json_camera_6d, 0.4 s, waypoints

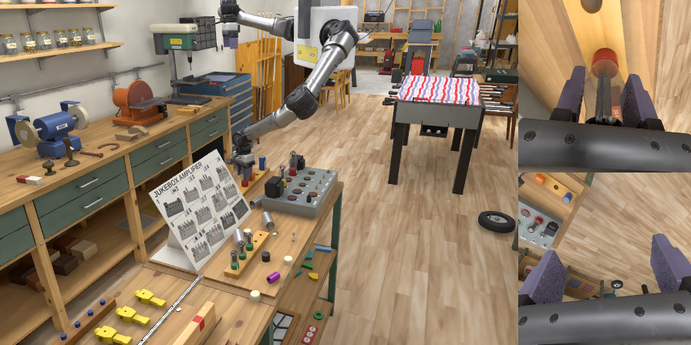R -139 -620 1850, 2 91 41, -36 -37 86, 94. L -67 4 1750, 3 91 40, -69 -28 67, 41. Base. Camera 808, -2 -91 -41
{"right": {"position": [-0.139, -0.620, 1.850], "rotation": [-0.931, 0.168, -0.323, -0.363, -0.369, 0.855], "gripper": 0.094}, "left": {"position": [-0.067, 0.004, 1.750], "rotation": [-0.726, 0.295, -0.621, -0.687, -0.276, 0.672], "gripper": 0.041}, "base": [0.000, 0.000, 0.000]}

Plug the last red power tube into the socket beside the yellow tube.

{"right": {"position": [-0.139, -0.620, 1.850], "rotation": [-0.931, 0.168, -0.323, -0.363, -0.369, 0.855], "gripper": 0.094}, "left": {"position": [-0.063, -0.017, 1.741], "rotation": [-0.732, 0.293, -0.615, -0.681, -0.279, 0.677], "gripper": 0.031}, "base": [0.000, 0.000, 0.000]}
